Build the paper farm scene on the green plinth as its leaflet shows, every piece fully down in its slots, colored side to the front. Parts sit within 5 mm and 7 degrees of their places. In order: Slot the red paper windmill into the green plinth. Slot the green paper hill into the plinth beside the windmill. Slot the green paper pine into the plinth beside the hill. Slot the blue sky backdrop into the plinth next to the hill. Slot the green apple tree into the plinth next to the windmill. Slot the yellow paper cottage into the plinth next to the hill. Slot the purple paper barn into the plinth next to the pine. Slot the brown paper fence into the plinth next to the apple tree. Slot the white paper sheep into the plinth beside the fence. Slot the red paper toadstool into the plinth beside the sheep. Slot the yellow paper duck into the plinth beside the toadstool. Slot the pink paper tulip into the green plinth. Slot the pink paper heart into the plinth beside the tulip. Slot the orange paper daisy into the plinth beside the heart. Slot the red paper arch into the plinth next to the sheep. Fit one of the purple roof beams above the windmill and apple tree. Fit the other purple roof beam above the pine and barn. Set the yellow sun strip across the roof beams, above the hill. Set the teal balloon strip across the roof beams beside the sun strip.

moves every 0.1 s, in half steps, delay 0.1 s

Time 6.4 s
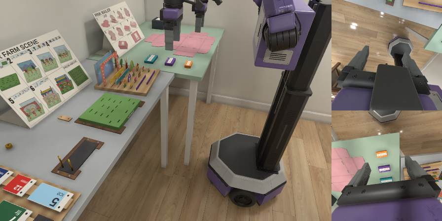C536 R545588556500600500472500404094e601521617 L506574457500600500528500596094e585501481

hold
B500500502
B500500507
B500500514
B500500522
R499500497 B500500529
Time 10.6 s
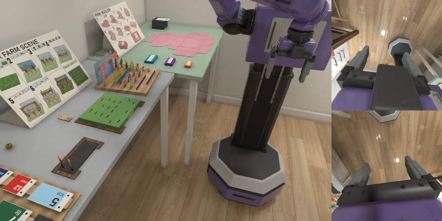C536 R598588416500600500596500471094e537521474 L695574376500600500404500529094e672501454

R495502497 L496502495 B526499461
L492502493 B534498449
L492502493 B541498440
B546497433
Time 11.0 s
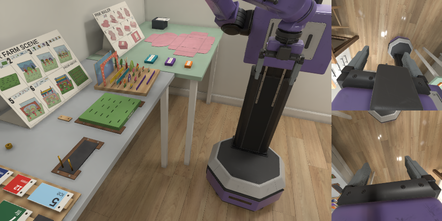C536 R582588412500600500591500459094e528521476 L674574360500600500409500541094e659501438

R497500501 L496500500 B550497426
B553496421
B555496420
B555496420
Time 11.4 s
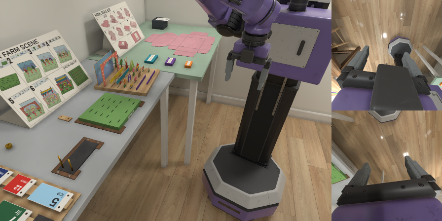C536 R554588407500600500581500441094e514521483 L632574337500600500419500559094e634501416

B553496423
B550496427
B546497433
B540498443
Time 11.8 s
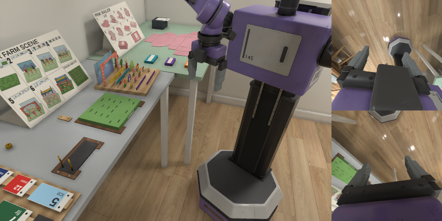C536 R524588409500600500565500424094e502521491 L585574323500600500434500576094e605501401

L503498502 B533498453
B525499463
L506498501 B517499476
R506498501 B508499489
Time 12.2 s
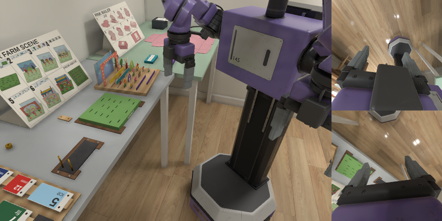C536 R506588413500600500555500417094e497521496 L556574320500600500445500583094e589501395

R507498500 L510498499
hold
hold
hold
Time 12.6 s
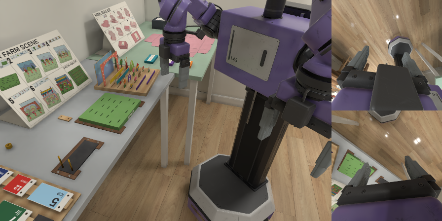C536 R506588414500600500555500416094e496521496 L555574320500600500445500584094e588501395

hold
R491504515500502500460 B500500500
R484508537500504500460
R469514570500516500460
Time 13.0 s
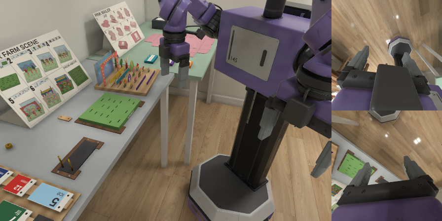C536 R505588415500600500554500416059e496522498 L555574320500600500445500584094e588501395

R455522597500530500462
R443528622500550500500
R436532637500566500500
R434534645501578498500
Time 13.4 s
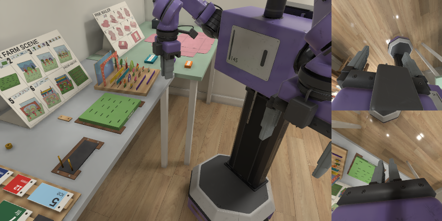C536 R499591428500600499542500409016e495524511 L555574320500600500445500584094e588501395

R434534645503582499500
R433534646503584499500
R433534646502584501500
R433534646502584501500e540618623
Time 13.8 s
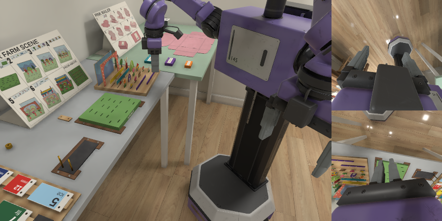C536 R486598455500600499492499400016e499538541 L555574320500600500445500584094e588501395

R434534645503584499500e541650609
R434536645503584499500
R433536646503586499500
R432536648503586499500e566640554
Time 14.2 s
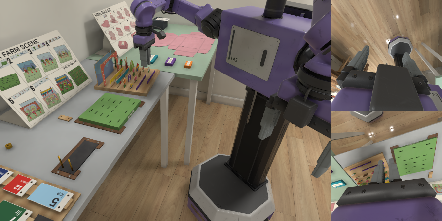C536 R475603479500600499447499415016e507564558 L555574320500600500445500584094e588501395

R433534646503586499500
R433536649504586500500
R432534651504586500500
R431534650504584500500
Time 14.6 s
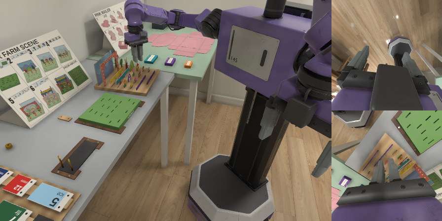C536 R464609503500600498413499450016e518581563 L555574320500600500445500584094e588501395

R431534650503584499500
R431534650503584499500
R432534648503580499500
R437534639503566499500e504514498
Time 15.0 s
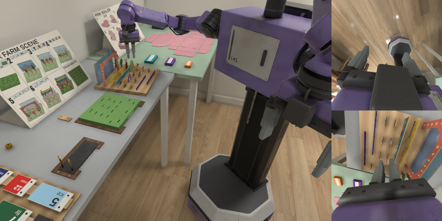C536 R452615527500600499400500496016e523585565 L555574320500600500445500584094e588501395

R443534625502546501500
R457534593502528501500
R473530561
R486520531
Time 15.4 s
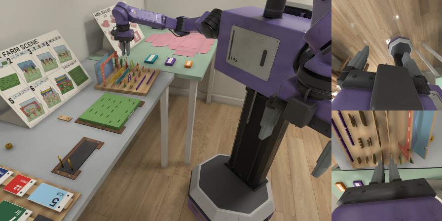C536 R444621546501600499403501522016e523587564 L555574320500600500445500584094e588501395

hold
hold
R500500500502500501500
R500500500
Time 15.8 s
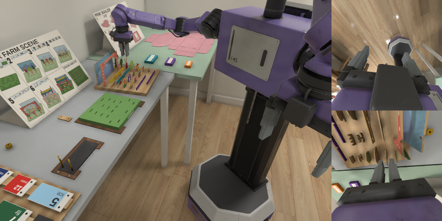C536 R442622549500600499403500523016e523587564 L555574320500600500445500584094e588501395

hold
R500518500
R500552500
R501568498
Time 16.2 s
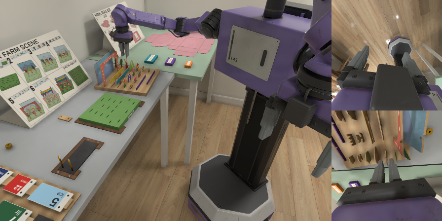C536 R442623549500600500403500523016e523587564 L555574320500600500445500584094e588501395

R500560500
R500534500
hold
R503504499500500500484
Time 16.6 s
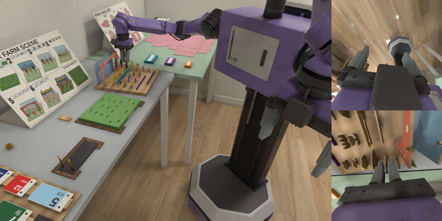C536 R442633549500600500403500523016e524591563 L555574320500600500445500584094e588501395

R501500498
hold
hold
R500494500
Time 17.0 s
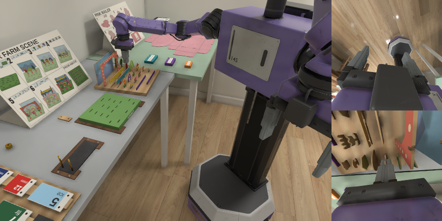C536 R443633549500600500403500523003e524591563 L555574320500600500445500584094e588501395

R500476500
R499444497
R499408495
R494400464
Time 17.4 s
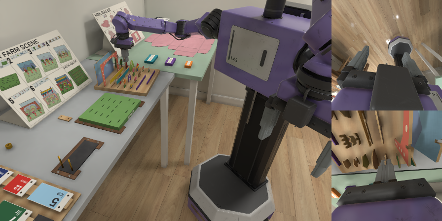C536 R442628549500600500403500523003e523588564 L555574320500600500445500584094e588501395

R487422417500502500500
R479458373
R474488349500504500500e439434477
R473504339500504500500e434410470
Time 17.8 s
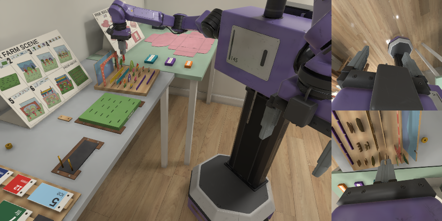C536 R441616538500600500403500524003e518582563 L555574320500600500445500584094e588501395

R474510337497506501500e432380459
R474512337497506501500e427368439
R473512339496508502500
R474516335
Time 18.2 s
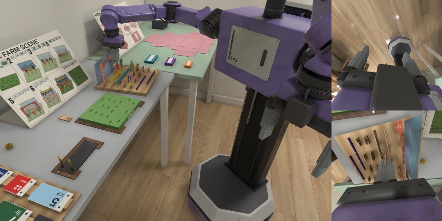C536 R436617509501600502404500527003e503558553 L555574320500600500445500584094e588501395

R473516332496506502500
R473516332
R473516332497506501500
R473516332
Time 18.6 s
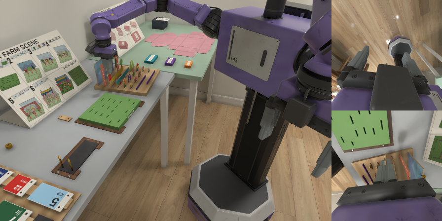C536 R431619481500600501405500530003e491547533 L555574320500600500445500584094e588501395

R473516332497506501500
R474516337
R476518350
R481524381497502501500
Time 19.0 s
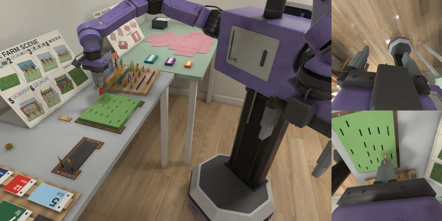C536 R427622454501600501405500533003e483547509 L555574320500600500445500584094e588501395

R487532424
R492532463
hold
hold
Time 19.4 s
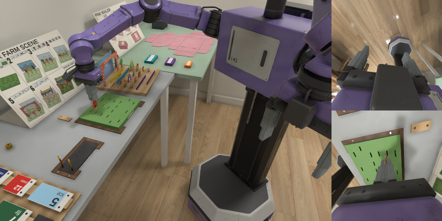C536 R425626442501600501406501533003e482551499 L555574320500600500445500584094e588501395

hold
hold
R500508500499500502500
R499514502
